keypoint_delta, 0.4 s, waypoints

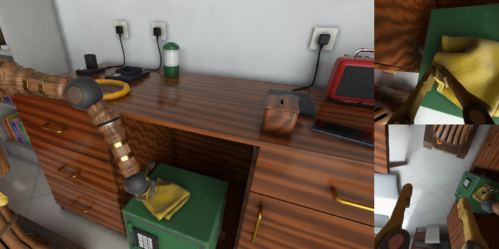R -345 285 197, 0 100 0, 37 0 93, 100. L -153 620 591, -2 79 61, 100 5 -2, 4. Camera 1043, 1 48 88, 100 -1 0

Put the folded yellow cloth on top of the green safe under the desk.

R500500500500501500500501500 L505481506496500500505501499
